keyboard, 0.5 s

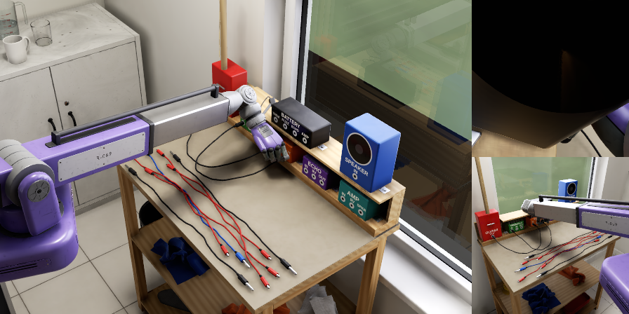R 136 1167 1511, 26 97 -4, 46 -16 -87, 2, tips 15 31 105, 19 64 105, 7 33 74, -8 29 68, -17 30 60. Base. Camera 2053, 0 61 80, 100 0 0

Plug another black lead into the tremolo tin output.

> a35 r22 s12 i1 q8 j1 z4 thumb 1 0 -1 index -1 1 0 middle -1 2 8 ring 0 0 5 little 0 1 5
